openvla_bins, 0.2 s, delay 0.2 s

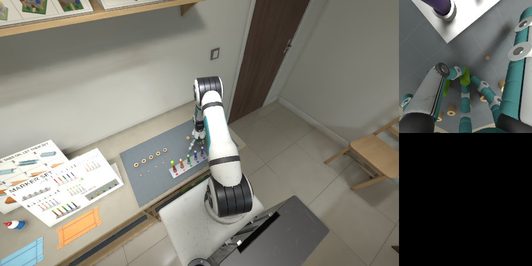R -1 63 1154, 0 60 80, -55 -67 51, 19, tips 0 -17 147, 113 -37 129, 10 14 147, -10 14 147, -113 -37 129. Base. Camera 1000, 0 -60 -80

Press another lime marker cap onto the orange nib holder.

128 128 128 128 128 128 0 128 134 124 126 128 129 124 124 125 132 123 125 130 129 130 128 128 128
